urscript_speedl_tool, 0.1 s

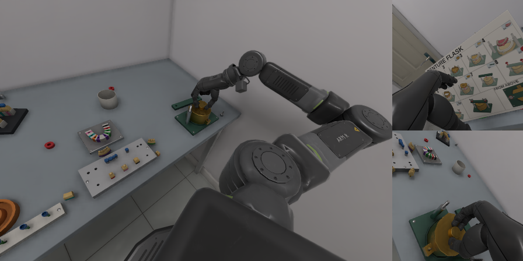R 101 362 442, 0 100 0, -97 0 25, 21, tips 16 30 124, 24 66 125, 6 65 125, -10 43 56, -22 42 51. L -433 232 -246, -30 94 18, 81 34 -48, 96, tips 15 12 123, 21 -106 124, 4 -106 125, -13 -107 122, -28 -104 102. Base. Head -60 43. Camera 1202, 16 75 64, 98 -21 0

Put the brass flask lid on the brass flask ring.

speedl(in_tool([0.000, 0.000, 0.000, 0.00, 0.00, 0.00]), a=5) # right
rq_move(185) # right
set_thumb([0.000, -0.012, 0.000]) # right
set_index([0.000, 0.000, 0.000]) # right
set_middle([0.000, 0.016, 0.000]) # right
set_ring([0.000, 0.000, 0.000]) # right
set_little([0.000, 0.000, 0.000]) # right
speedl(in_tool([0.000, 0.000, 0.000, 0.00, 0.00, 0.00]), a=5) # left
rq_move(0) # left
set_thumb([0.000, 0.000, 0.000]) # left
set_index([0.000, 0.000, 0.000]) # left
set_middle([0.000, 0.000, 0.000]) # left
set_ring([0.000, 0.000, 0.000]) # left
set_little([0.000, 0.000, 0.000]) # left
set_base([0.000, 0.000, 0.00])
set_head([0.00, 0.00])
